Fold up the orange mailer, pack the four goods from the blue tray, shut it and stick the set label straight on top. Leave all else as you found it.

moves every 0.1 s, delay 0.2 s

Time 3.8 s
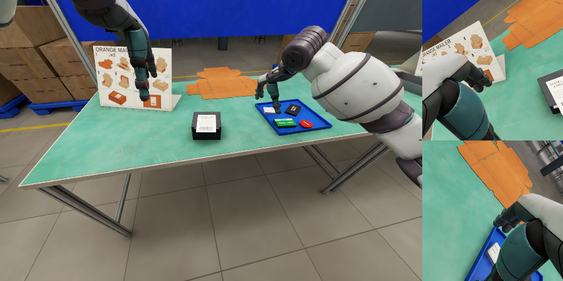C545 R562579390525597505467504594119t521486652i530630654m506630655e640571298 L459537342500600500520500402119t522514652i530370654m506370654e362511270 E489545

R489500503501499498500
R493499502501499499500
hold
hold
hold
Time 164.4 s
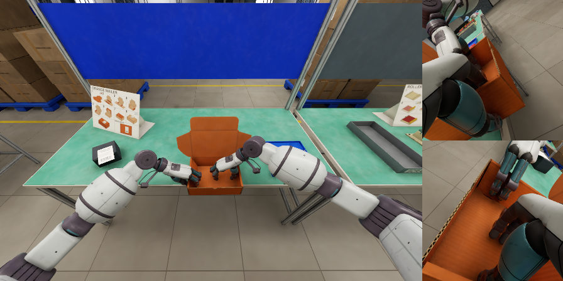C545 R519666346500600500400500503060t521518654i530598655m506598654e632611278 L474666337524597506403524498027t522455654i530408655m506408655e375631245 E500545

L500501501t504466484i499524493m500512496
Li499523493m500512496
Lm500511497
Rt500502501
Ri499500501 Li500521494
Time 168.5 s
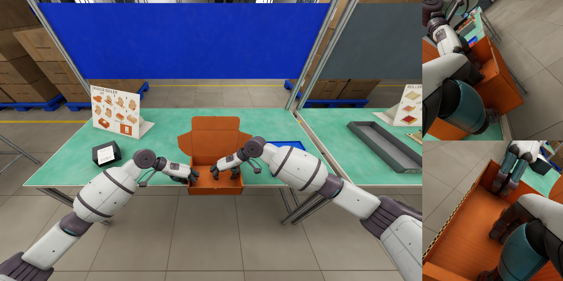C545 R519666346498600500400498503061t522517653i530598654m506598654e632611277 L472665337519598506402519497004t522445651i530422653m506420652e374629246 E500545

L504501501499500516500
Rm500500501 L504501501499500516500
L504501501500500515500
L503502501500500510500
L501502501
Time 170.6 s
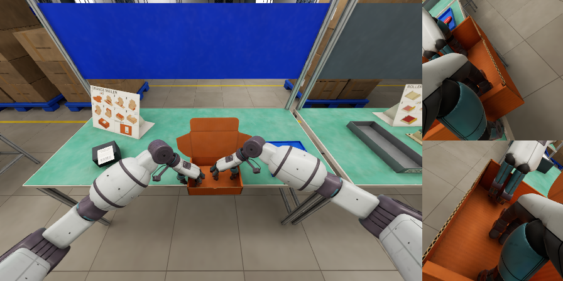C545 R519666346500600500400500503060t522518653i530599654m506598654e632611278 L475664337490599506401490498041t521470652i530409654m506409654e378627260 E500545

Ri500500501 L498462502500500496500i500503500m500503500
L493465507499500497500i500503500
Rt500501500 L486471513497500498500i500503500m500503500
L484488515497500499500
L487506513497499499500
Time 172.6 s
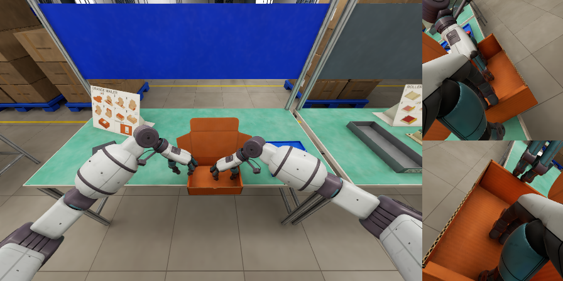C545 R519664345500600500400500503060t521519653i530599655m506599654e633609277 L468647342500600501400500497040t521472653i530413655m506411655e374621263 E500545

R508452496 L511478483505502501500t500510500i500495499m499493499
R516458494500501500500 L525494465510504500500i500501499
R528468492501503500500 L532503455513506498500e499515474
R538478489503505500500 L534504454514506498500e501516472
R544489486504506499500m500499500 L534508456514506498500e503516471
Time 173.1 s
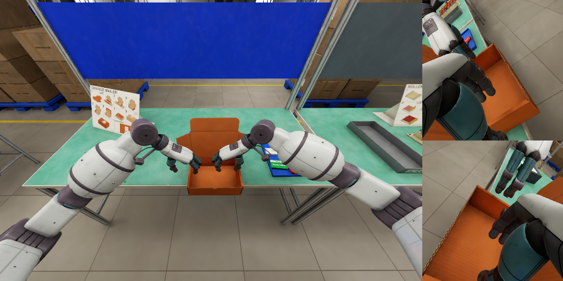C545 R524639344499600502400499504060t521518653i530599655m506599654e641598277 L475638334498599512400498502070t521486653i530396655m506397654e373622259 E500545

R546493487504505499500 L535510459514507497500e506517471
R547497487504505499500 L534522468510505498500
R547497487504505499500 L533534480504502499500
R547497487503505499500 L531542490
R547497488503505499500 L529544496
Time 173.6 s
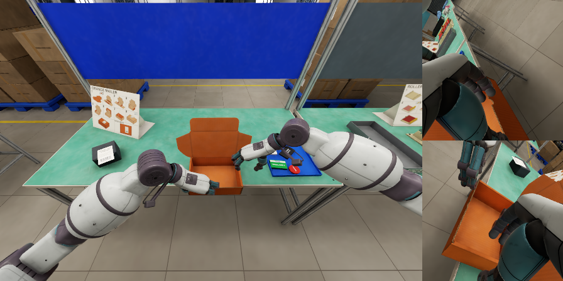C545 R548633338501599510401500514060t521518653i530599655m506598654e660584257 L493644315504594534401500511070t521487653i530396655m506397654e378632247 E500545

R546496487504505499500 L519531498
R545496488504505499500 L507513499
R530498491502504499500
R512500496
hold
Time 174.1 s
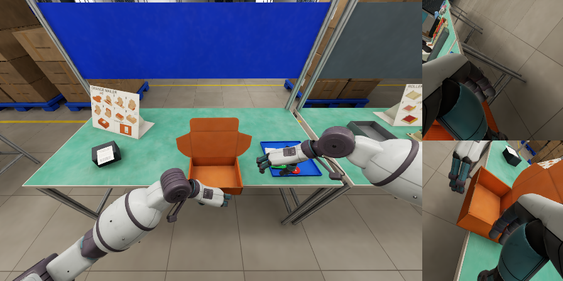C545 R572631332504599517403500523060t521518653i530599655m506598654e671562236 L503659313504594534401500512070t521487653i530396655m506397654e385638244 E500545

hold
hold
hold
L500500499
R500501499 L500500498
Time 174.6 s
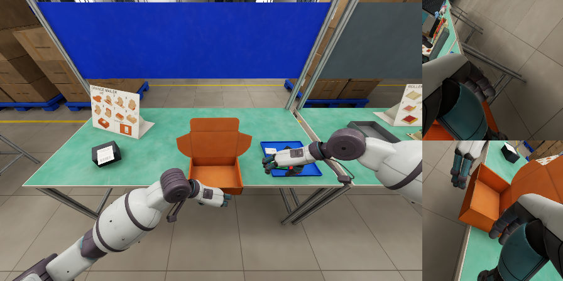C545 R574631331504599517403500524060t521518653i530599655m506598654e672562236 L503659313504594534401500512070t521487653i530396655m506397654e385638244 E500545

L500500498
hold
hold
R500500518 L504504508
R501500536 L507507517
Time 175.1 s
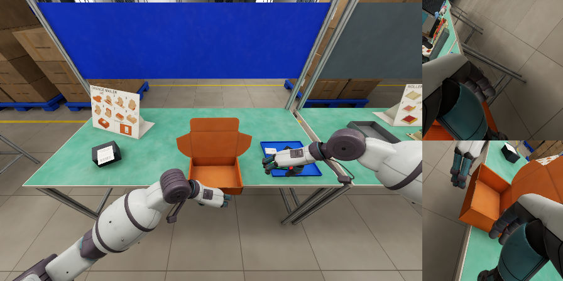C545 R574631331504599517403500524060t521518653i530599655m506598654e672561236 L503659312504594534401500512070t521487653i530396655m506397654e385638244 E500545

R501501545e487528530 L506507527500501500500e512504514
R501500545 L503504534
R501498543 L501502537
R500498542501501500500 L500501538
R501499542 L500500538
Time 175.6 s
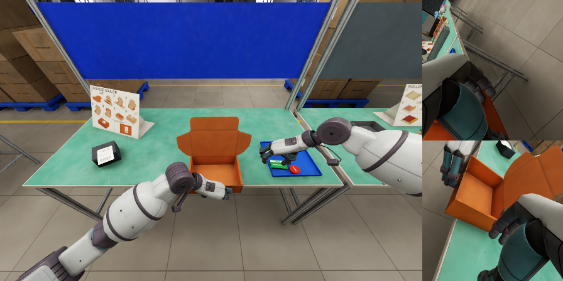C545 R574631350504599516403500524060t521518653i530599655m506598654e665575250 L505661324504594534401500513070t521487653i530396655m506397654e390638252 E500545

R501499539 L499500538
R500500525 L499500539
R500500509 L500500539
L500500538
L500499537e513496521
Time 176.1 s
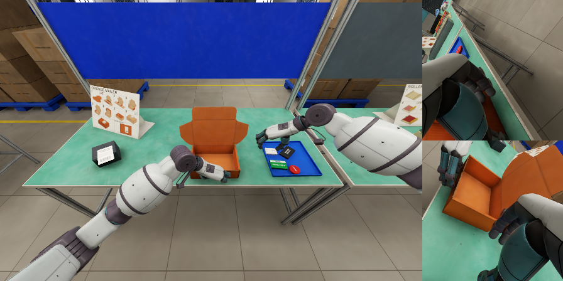C545 R574630368504599516403500524060t521518653i530599655m506598654e658582261 L505661345505594533401500513070t521487653i530396655m506397654e396636265 E500545

L500499538e514496521
L499500537501501500500e513494520
L499500523
L497499505
L486491486
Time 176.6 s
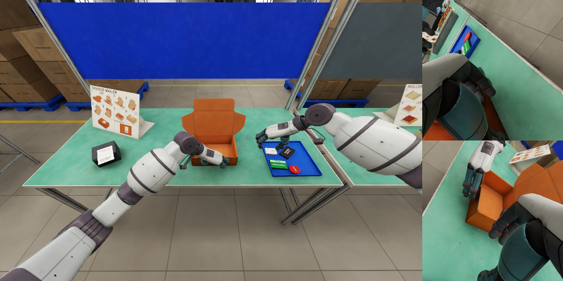C545 R575630368504598517403500525060t521518653i530599655m506598654e658582261 L505661366505594534401500514070t521487653i530396655m506397654e402633276 E500545

L473481475500499500500
L464477474499498500500
L460477481498497500500
L457478494497494500500
L455480505496491500500
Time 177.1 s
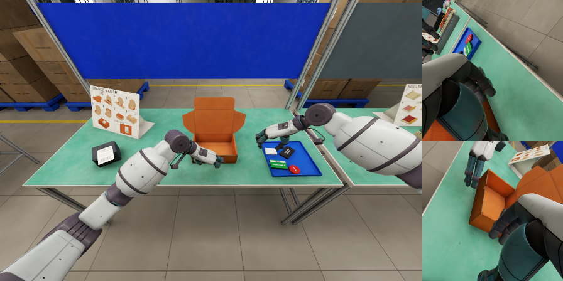C545 R575630368504598517403500525060t521518653i530599655m506598654e658582262 L493653357504594534401500512070t521487653i530396655m506397654e388629269 E500545

L455480510495490500500
L455480511495490499500
L454481512495490500500
L454481512495490500500
L455480512496490500500e482485496
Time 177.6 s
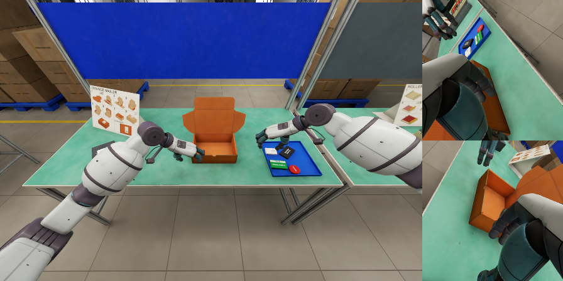C545 R575630368504598517403500525060t521518653i530599655m506598654e658582261 L469642360500596527400502495070t521487653i530396655m506397654e374621264 E500545

L455481512496490500500e484486496
L455481512495490500500
L458481511496491500500
L473489507497495500500
L491497503499498501500
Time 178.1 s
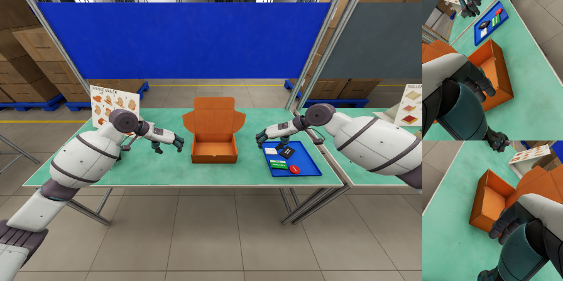C545 R575630368504598517403500525060t521518653i530599655m506598654e658582261 L444631366497598519403501476070t521487653i530396655m506397654e365612262 E500545

hold
hold
R500500500
hold
R499500500
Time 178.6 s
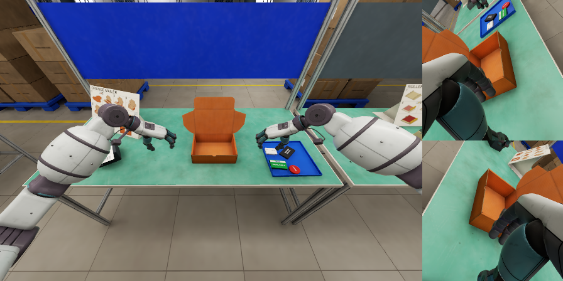C545 R574630368504598517403500525060t521518653i530599655m506598654e658582261 L440630367496598517404500473070t521487653i530396655m506397654e364611262 E500545

R499499501
L500500500
hold
hold
R510504498499513501500t500498500i500501500m500502500
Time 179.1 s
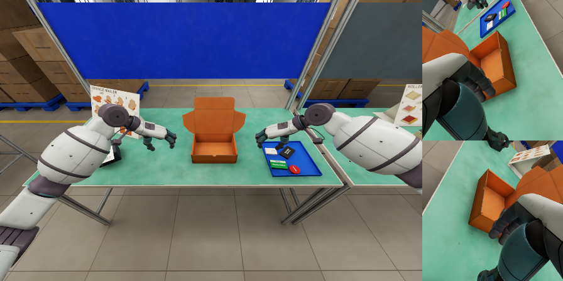C545 R574630368504598517403500525060t521518653i530599655m506598654e658582262 L440630367495598517404500473070t521487653i530396655m506397654e364611262 E500545

R519508497498526503500t500494500i500505500m500506500
R523508496498531504500t500492500i500507500m500508500
R523508496498532503500t500494500m500506500
R523509496498532503500
R523509496499531503500
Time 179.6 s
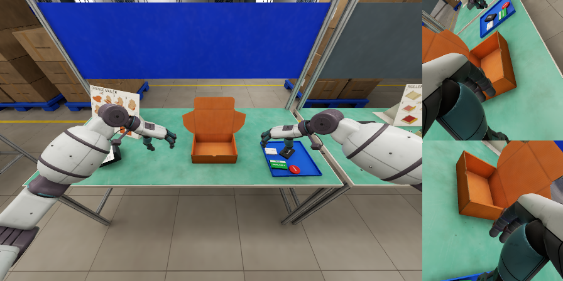C545 R583633367506599511422498562073t521511653i530605655m506605654e663578252 L439630367496598517404500473070t521487653i530396655m506397654e364611263 E500545

R523508497499531503500
R523508497499531503500e506493487
R523509496498531503500
R523509496498531503500
R523508497498532502500
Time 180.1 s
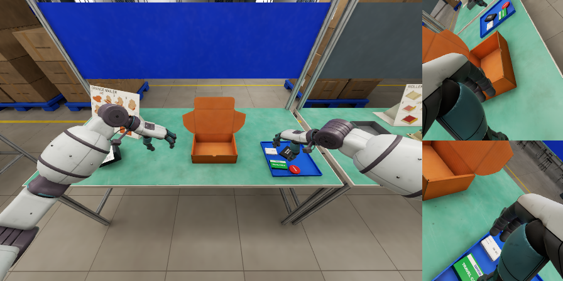C545 R596637364504600504469498595074t521511653i530605655m506606654e667574244 L440629367496598517404500473070t521487653i530396655m506397654e364611262 E500545

R522509497498530502500
R514506498499518501500
R505502499500506500500
R500500500500501499500
hold
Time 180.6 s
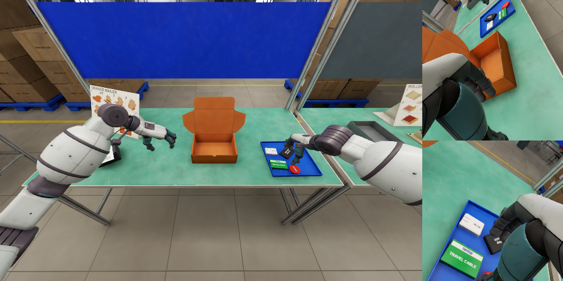C545 R604640363501600500509500600074t521511653i530605655m506606654e667576241 L440629367496598517404500473070t521487653i530396655m506397654e364611262 E500545

hold
R493516504500499500500
R487532508
R486541510500498500500 L500501500
R488538509
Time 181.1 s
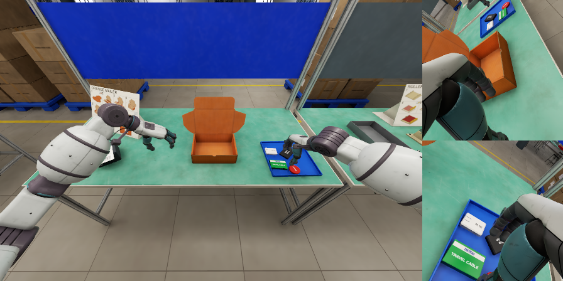C545 R601647365501600500508500600074t521511653i530605655m506606654e665582244 L440629367495598517404500473070t521487653i530396655m506397654e364611263 E500545

R492532505
R496524502e493511503
R499521500
R500520500
R500514499
